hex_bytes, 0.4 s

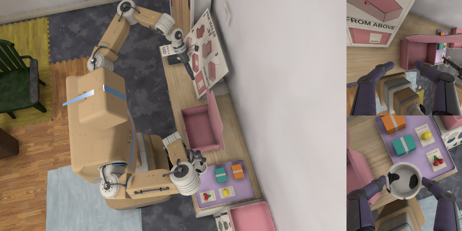R 61 1391 294, 41 91 -11, -25 0 -97, 64, tips 0 -42 146, 0 39 147. L 30 1278 745, 33 83 -46, 24 -54 -81, 39, tips 0 28 146, 0 -28 147. Base. Camera 1506, -4 92 38, 100 5 0

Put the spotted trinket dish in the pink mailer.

70640C75993A8145649B08008008008008008008007FD8038007FA807B10800800800800800800800800800
